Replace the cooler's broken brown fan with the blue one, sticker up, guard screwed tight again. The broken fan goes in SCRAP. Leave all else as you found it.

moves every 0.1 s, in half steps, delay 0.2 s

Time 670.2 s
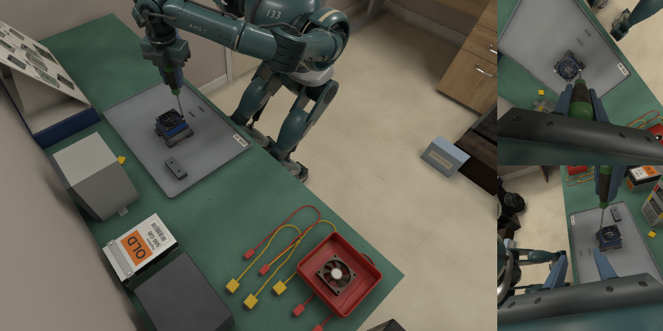C555 R440636460546571446423500436049e411615562 L447636419500600500598500479029e519601403

L502500499500382500500
L503500501500382500500e508480507
L501498502503382501500
L501498502503384501500e505480511
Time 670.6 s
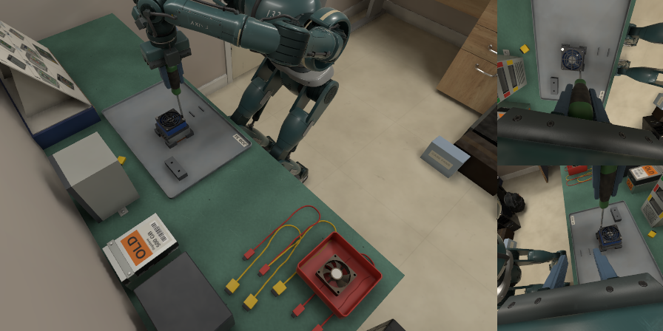C555 R440636460546571446423500436049e411615562 L448636419500600500577500563029e520597404

L501500502502382499500
L499500503502382499500e502478514
L499500503500382500500
L499500503500384500500
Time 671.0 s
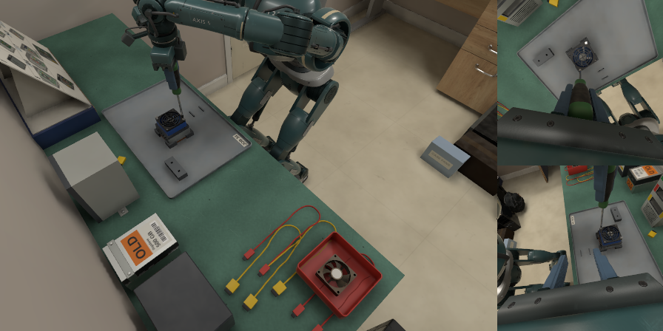C555 R440636460546571446423500436049e411615562 L448636420500600500499500600029e522593406

L498500501502382499500
L500498500503382501500
L500498500501380502500e504478518
L498500501500382500500
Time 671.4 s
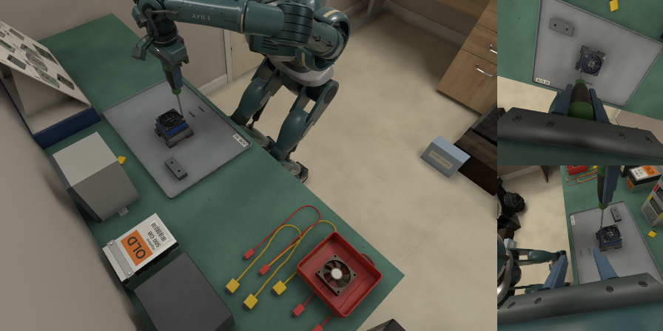C555 R440636460546571446423500436049e411615562 L448637420500600500422500563029e522589409

L498498501502382499500
L497500499503386501500
L499502498501404502500e500498500
L500504500500428500500
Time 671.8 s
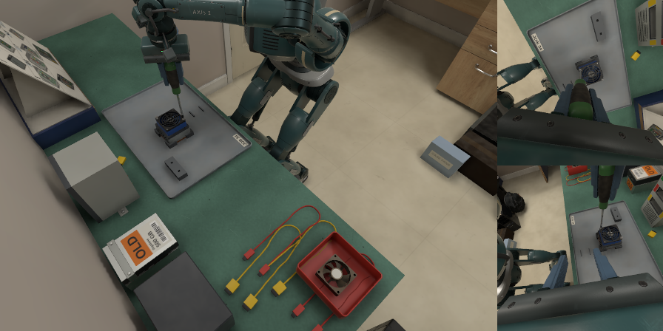C555 R440636460546571446423500436049e411615562 L448637420500600500402500479029e522585413

L500508500500460500500
L500510500500494500500
L500508500500538500500
L500504500500568500500
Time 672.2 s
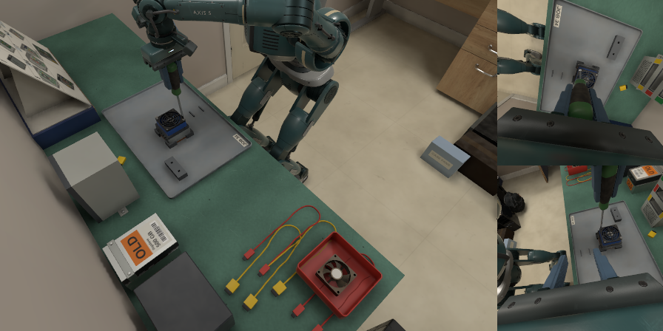C555 R440636460546571446423500436049e411615562 L447638420500600500428500430029e522585413

L500504500500552500500
hold
hold
hold
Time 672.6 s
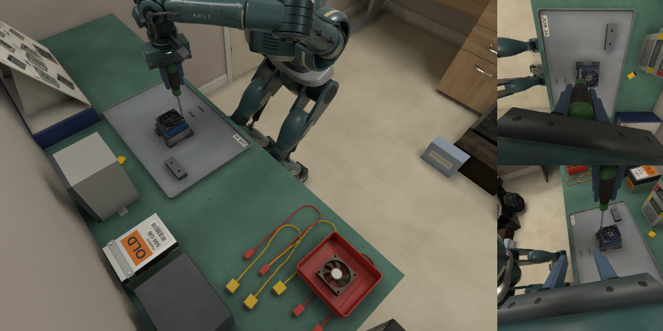C555 R440636460546571446423500436049e411615562 L447638420500600500410500457029e522587411

L500506500500550500500e499506494
L501508502500600500500
L503510501500620500500
L502510499500620500500e499524483
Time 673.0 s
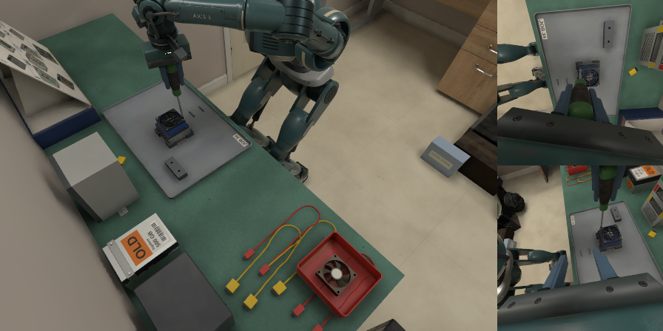C555 R440636460546571446423500436049e411615562 L448638420500600500404500471029e522588410

L501510497499620498500e498520486
L499510498499620498500e495524485
L499510498500620500500e495524485
L501510497500620500500e498524486
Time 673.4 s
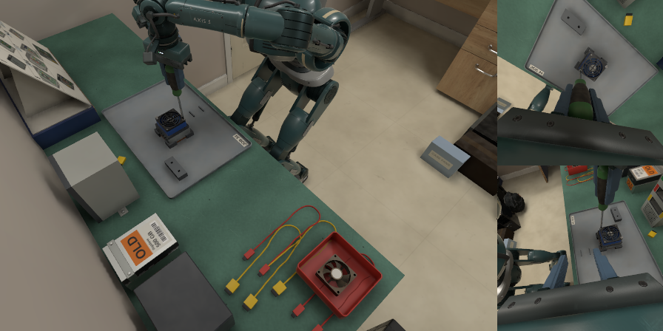C555 R441636460546571446423500436049e411615562 L448638420500600500417500556029e522592407

L499510498500622500500e496524486
L499510498500620500500e494524487
L499510498500620500500e494524487
L499510498500616500500e495522489
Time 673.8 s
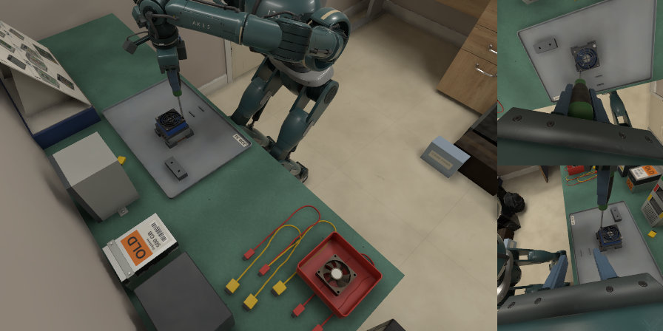C555 R441636460546571446423500436049e411615562 L448638420500600499492501600029e521596404

L497508499500598500500e494518492
L497508499500578500500e495516494
L497508499500572500500e497514495
L498508501500576500500e497514495
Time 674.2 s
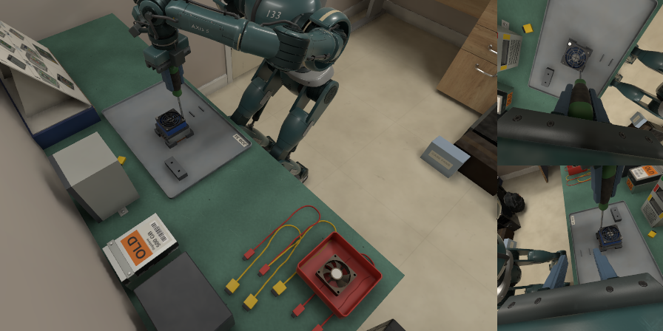C555 R441636460546571446423500436049e411615562 L448638419500600499568501573029e520600403

L498508501500576500500e496512495
L498508501500578500500
L498508501502578499500
L498508501502578499500
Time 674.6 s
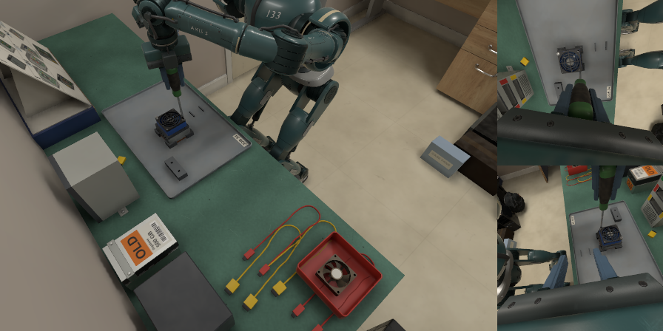C555 R440636460546571446423500436049e411615562 L448638419500600499596501528029e519602402

L498508501500578500500e494512496
L498508501500576500500e496508497
L498508501502560499500
L498508501502540499500
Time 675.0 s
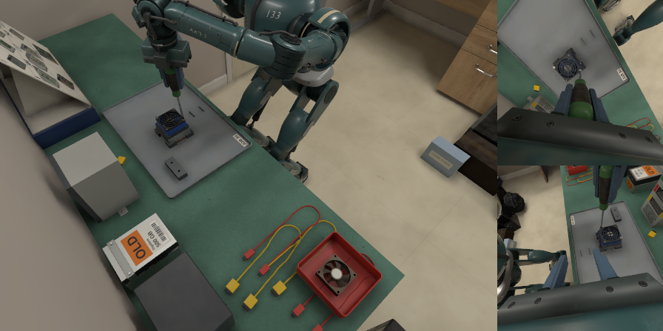C555 R440636460546571446423500436049e411615562 L447638419500600499597500474029e518605402

L499508503500532500500
L499508503500530500500
L500508500502530499500
L500508500502532499500
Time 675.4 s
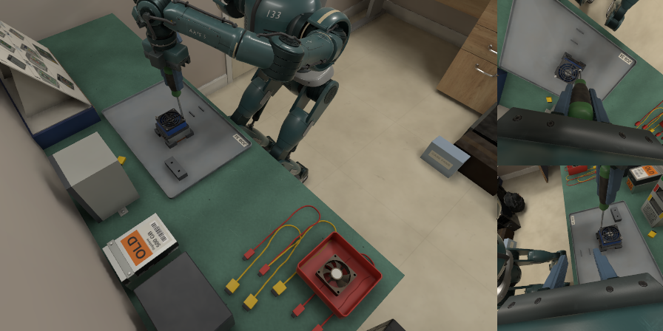C555 R441636460546571446423500436049e411615562 L447638419500600500585500447029e517605401

L500500500500492500500
hold
hold
L500500500500500500500
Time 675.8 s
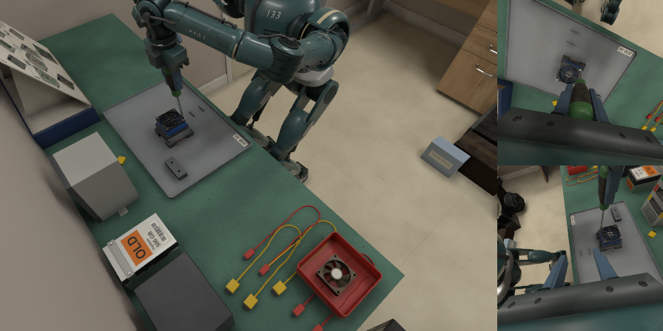C555 R440636460546571446423500436049e411615562 L447638419500600500579500439029e517606401

hold
L500496500
L499488498e503484505
L499484498e504478509
L499486498e503482507
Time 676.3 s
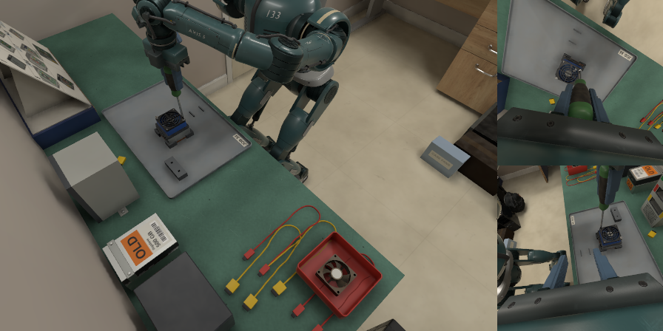C555 R440636460546571446423500436049e411615562 L447637419500600500581500441029e517606401

L500488500502474499500e503484507
L500486500502428499500e502480510
L496488500500396500500e501482511
L492492502500388500500e499484512
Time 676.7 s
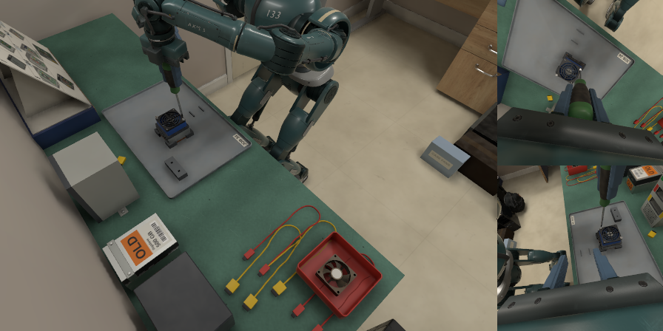C555 R440636460546571446423500436049e411615562 L447634419500600500589500455029e517602403

L489498501500386500500e495484513
L487500502500386500500e493486514
L484498503500384500500e491486518
L480498505503386501500e487488519
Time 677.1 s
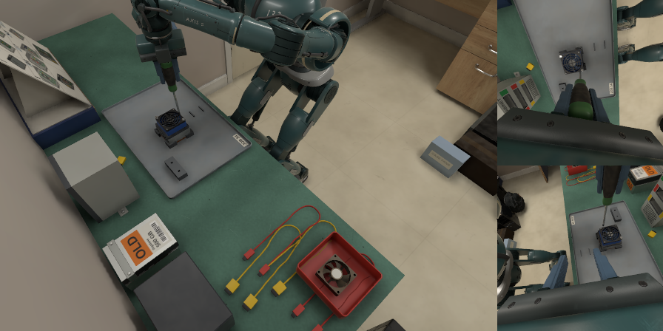C555 R440636460546571446423500436049e411615562 L445633419500600500593500536029e517598406

L478500504503384501500e484488523
L478500504500386500500e483488526
L476498505500388500500e480490527
L474498506501386502500e477492526
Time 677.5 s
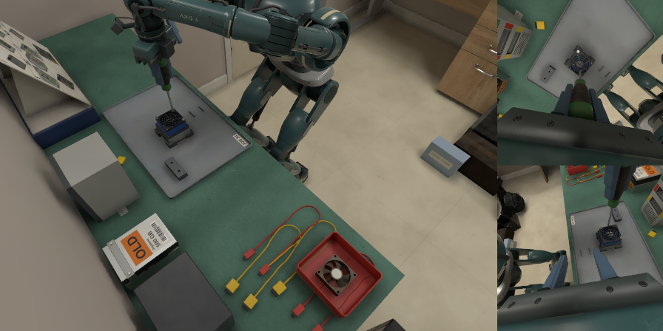C555 R440636460546571446423500436049e411615562 L441633420500600500532500595029e514595410

L474500506501386502500e478494528
L473500504503384501500e474496530
L475500503502386499500e474498530
L475498503500386500500e474500530
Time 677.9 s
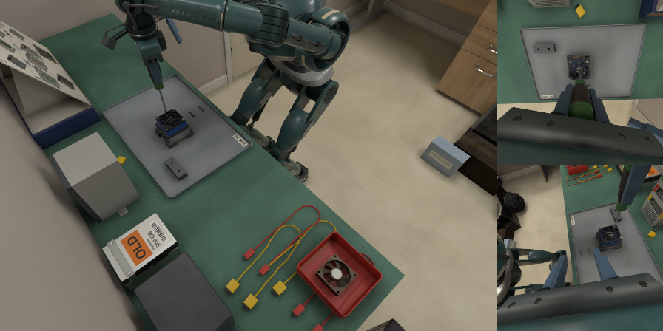C555 R440636460546571446423500436049e411615562 L436633421500600500459500591029e510593416

L477500502500386500500e475508527
L479500501501388502500e476510525
L480500501501386502500e478508524
L483500501501386502500e480504523
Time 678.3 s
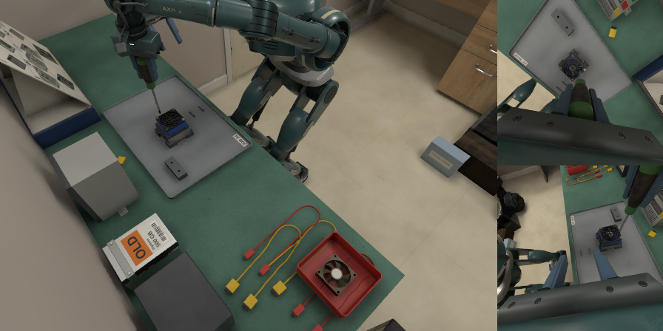C555 R440636460546571446423500436049e411615562 L430633422500600500401500517029e504594423

L487500502503388501500e483502519
L490498498501386502500e487502515
L495498498500410500500e492502511
L500500500500456500500
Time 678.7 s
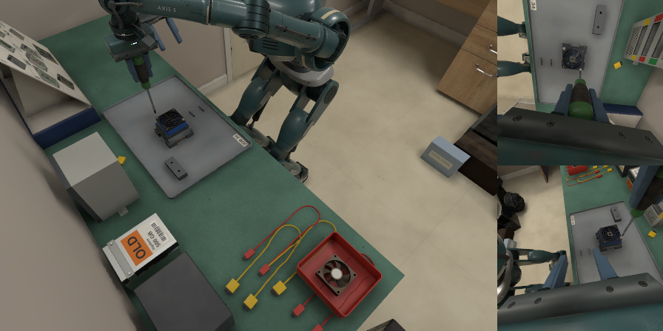C555 R440636460546571446423500436049e411615562 L426633422500600500423500436029e500595428

hold
hold
hold
L499504503
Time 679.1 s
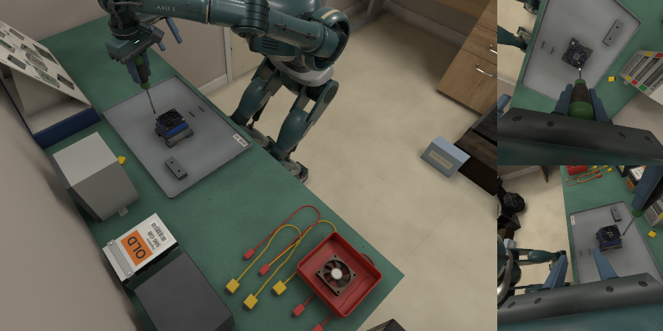C555 R440636460546571446423500436049e411615562 L426633422500600500445500416029e499595429

L501510502
L501514502
L501512502
L500510500
L500510500
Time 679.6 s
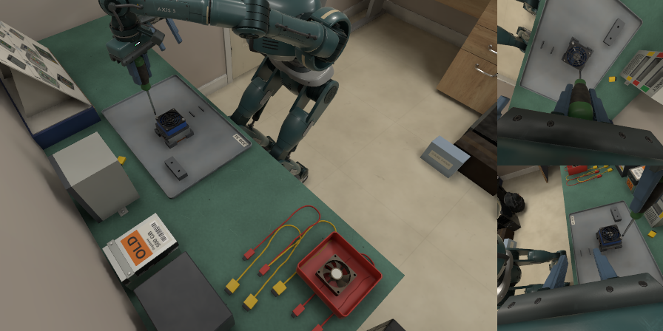C555 R440636460546571446423500436049e411615562 L426635422500600500445499416029e500595428

L500510500
L500510500500506500500
L500508500500538500500
L500508500500566500500
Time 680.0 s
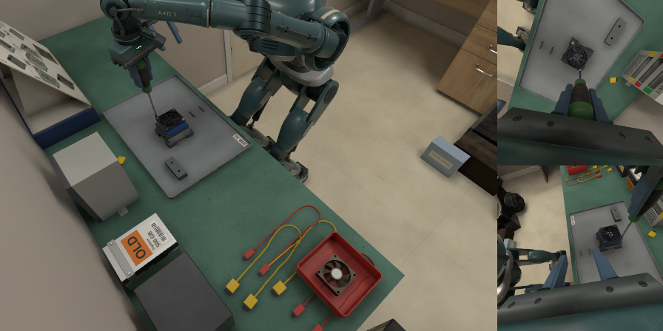C555 R440636460546571446423500436049e411615562 L426637422500600500445500416029e500595427

L500508500502550499500
L498508501502520499500
hold
hold
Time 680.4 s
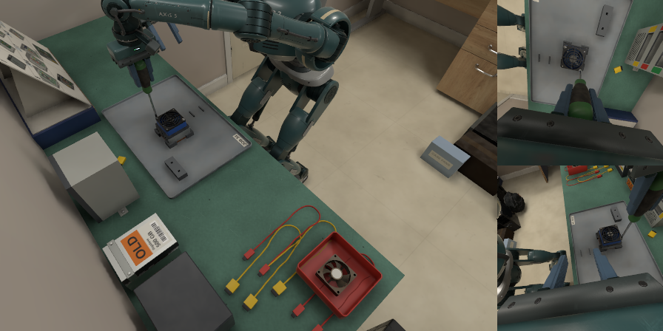C555 R441636460546571446423500436049e411615562 L426637422499600500421499438029e501596425

L498506501500542500500e499500503
L500506500499586498500
L500506500499608498500
L500506500499614498500e500508491
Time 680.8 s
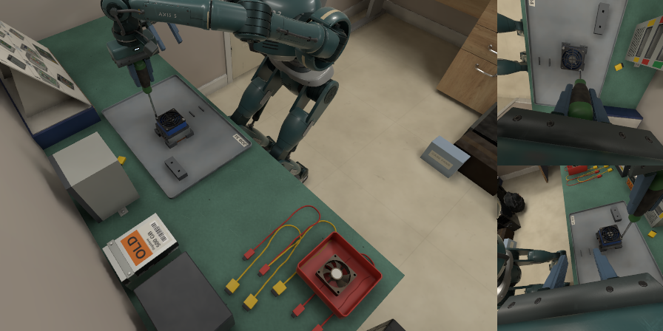C555 R441636460546571446423500436049e411615562 L426637422500600500414500449029e500596426

L500506500500618500500
L500506500500622500500
L499506498500620500500e499508494
L499506498499618498500
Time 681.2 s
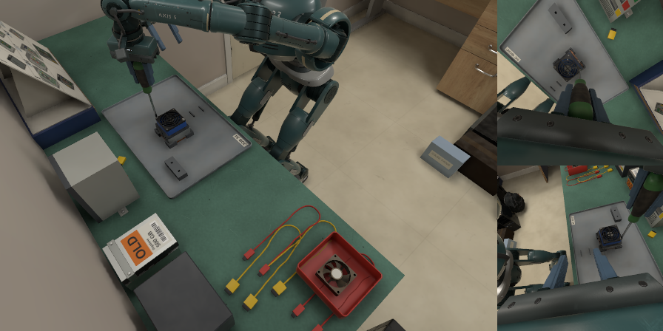C555 R441636460546571446423500436049e411615562 L427637423500600499405500531029e500598424

L499506498499620498500
L499506498500622500500e501506493
L499506498500620500500
L499506498500620500500
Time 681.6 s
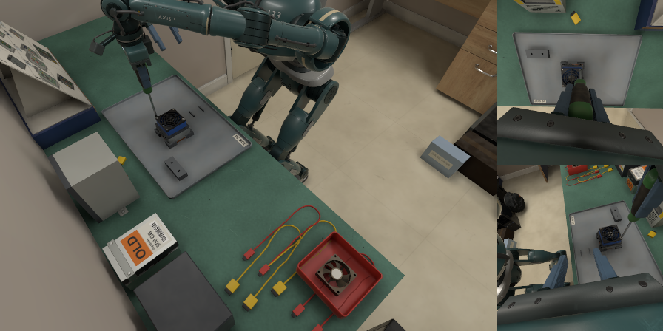C555 R440636460546571446423500436049e411615562 L427637422500600500464501593029e500600423

L497504499499622498500
L497504499500620500500e496506497
L497504499500620500500
L497504499500618500500
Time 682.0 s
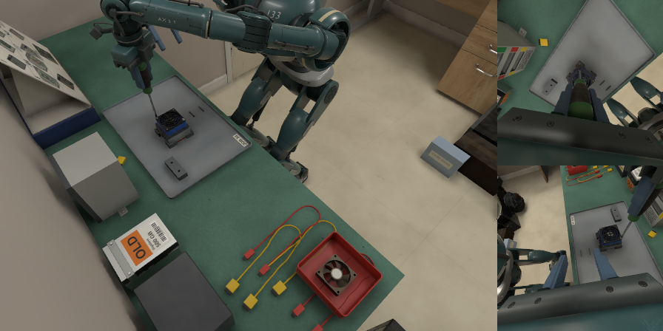C555 R440636460546571446423500436049e411615562 L427637422500600500541500591029e499602422

L497504499500618500500e497506499
L498504501500622500500
L498504501498622501500
L498504501500612500500
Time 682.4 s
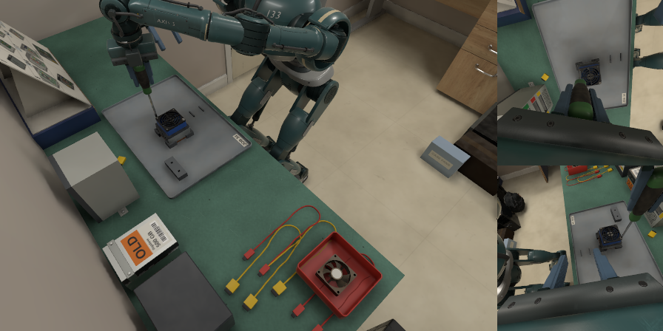C555 R440636460546571446423500436049e411615562 L426637422500600500596500526029e499603422

L497496499500568500500
L498490501500518500500
L500488500500456500500e501488511
L503494501500406500500e503488505
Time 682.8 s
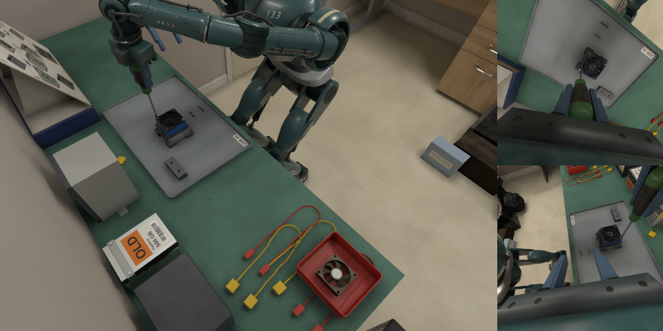C555 R440636460546571446423500436049e411615562 L426637422500600500583500444029e498604422

L502498499500384500500
L502500499503382501500
L503500501503384501500e504492498
L503500501502382499500
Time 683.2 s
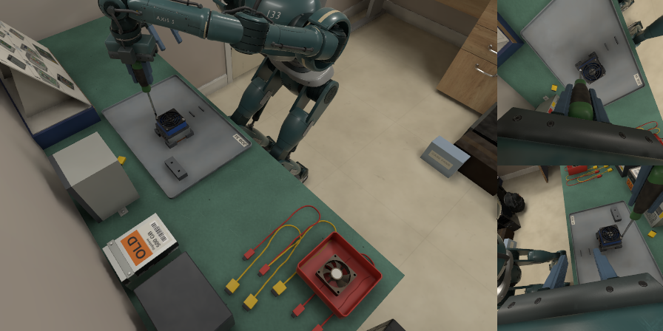C555 R440636460546571446423500436049e411615562 L426636422500600500600500498029e498602423

L501500502500384500500
L501500502500382500500e504490500
L501498502502382499500
L501498502503382501500
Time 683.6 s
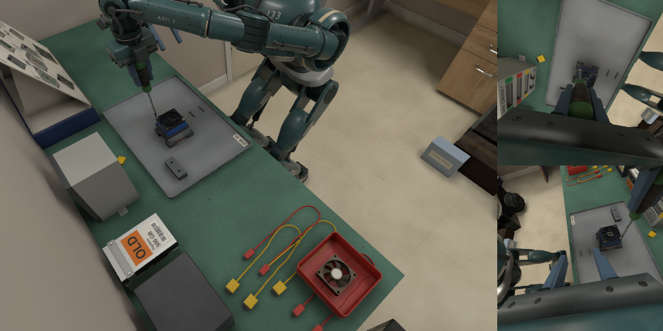C555 R440636460546571446423500436049e411615562 L426636422500600500565500576029e499602423

L499502503501382502500e504492503
L501500502500382500500
L499500503502382499500
L498500501503382501500e501492506
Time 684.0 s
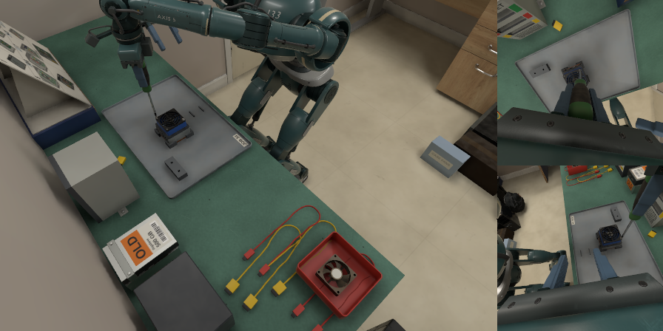C555 R440636460546571446423500436049e411615562 L426636422500600500482500598029e500600424

L500500500501382502500
L501498502501382502500
L498500501502382499500
L497500499502382499500e497492512
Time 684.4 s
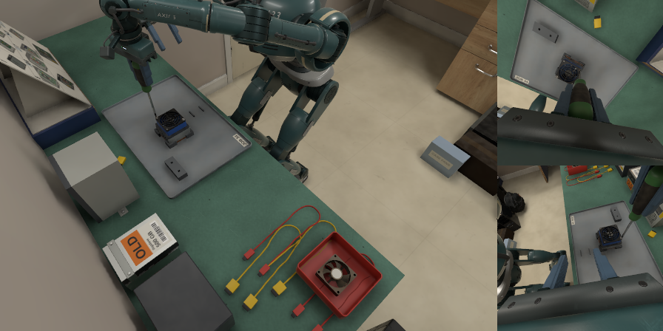C555 R440636460546571446423500436049e411615562 L426636422500600500412500547029e500598425

L498500501500380500500
L500498500501384502500
L499502498501404502500
L499504498501430502500
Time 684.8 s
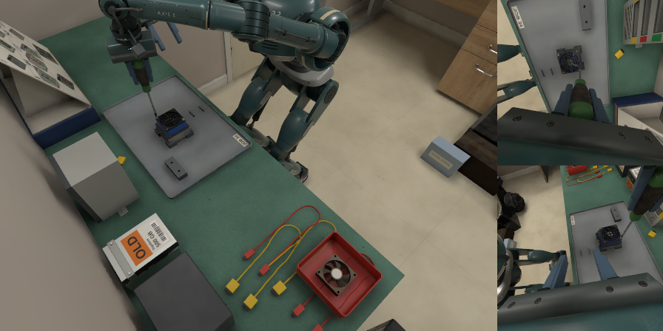C555 R440636460546571446423500436049e411615562 L426636423500600500408500461029e499597427

L500508500500460500500e500496504
L500510500500492500500
L498508501500536500500
L500506500500568500500
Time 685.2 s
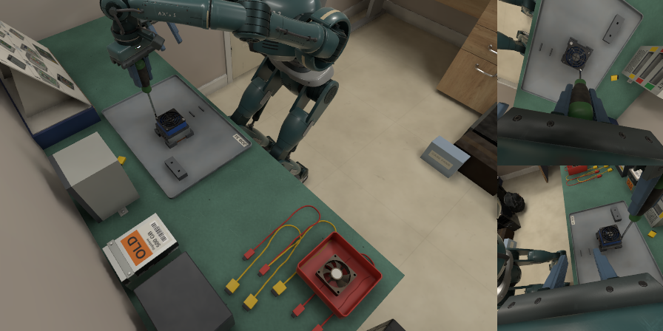C555 R440636460546571446423500436049e411615562 L426637422500600500440500420029e500596426

L500506500500554500500
hold
hold
hold
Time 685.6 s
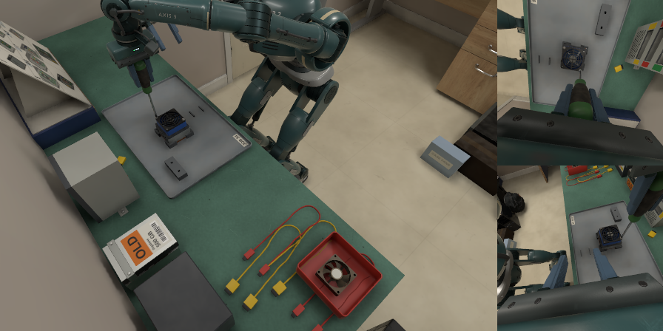C555 R440636460546571446423500436049e411615562 L426638422500600500419500441029e500597425

L498506501500544500500
L500506500499586498500e498504496
L500506500499608498500
L500506500500616500500
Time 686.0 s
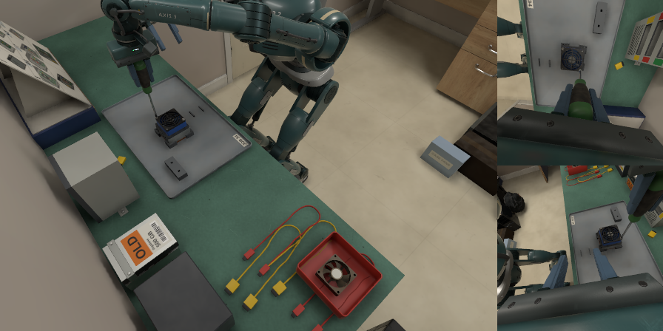C555 R441636460546571446423500436049e411615562 L426638423500600500412500453029e500597425

L502506499500620500500e499506489
L499506498500620500500
L500506500499622498500
L499506498499620498500e500510496
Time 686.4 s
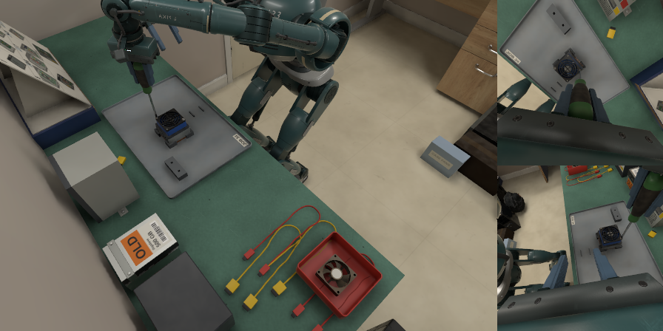C555 R441636460546571446423500436049e411615562 L427637422500600500406500534029e500598424

L499506498500620500500
L499506498500620500500
L499506498500620500500e499508494
L499506498500622500500
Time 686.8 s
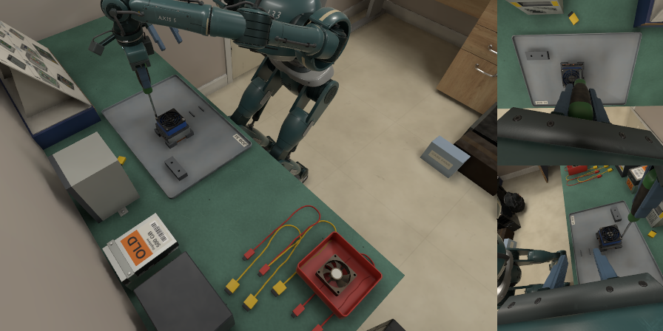C555 R441636460546571446423500436049e411615562 L427637422500600500468500595029e500600423

L497506499500622500500
L497504499499620498500e498508501
L497504499500620500500
L497504499500622500500
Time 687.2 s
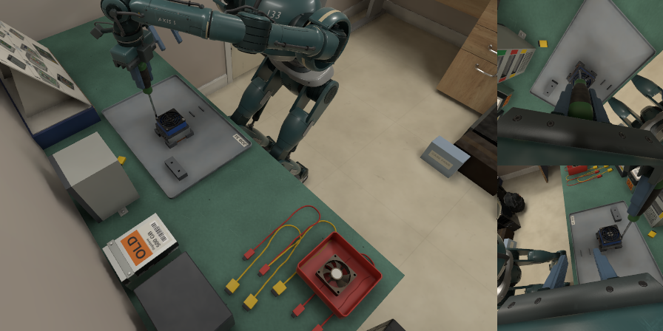C555 R441636460546571446423500436049e411615562 L427637422500600500553500585029e499602422

L497504499500622500500
L497504499500620500500e497504499
L498504501500620500500
L498504501498612501500
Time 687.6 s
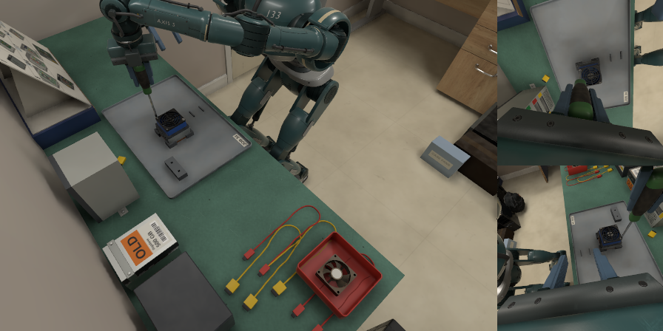C555 R440636460546571446423500436049e411615562 L426637422500600500599500512029e499603422

L498496501500572500500
L497490499500520500500
L500490500500456500500
L503494501500406500500e503490505
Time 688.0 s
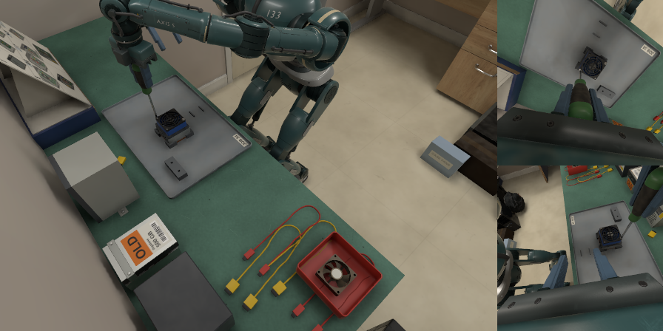C555 R440636460546571446423500436049e411615562 L426637422500600500581500441029e498604422

L502498499502386499500
L502500499503382501500
L503500501501382502500e505490496
L503500501500382500500
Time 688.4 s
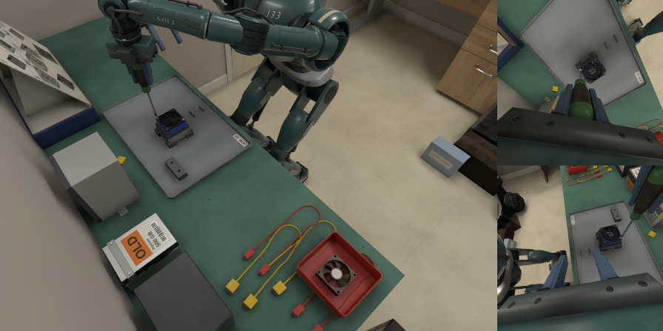C555 R440636460546571446423500436049e411615562 L426636422500600500600500494029e498603423

L501498502502380499500
L501500502502380499500e504496503
L501500502502382499500
L501500502501382502500e506490499
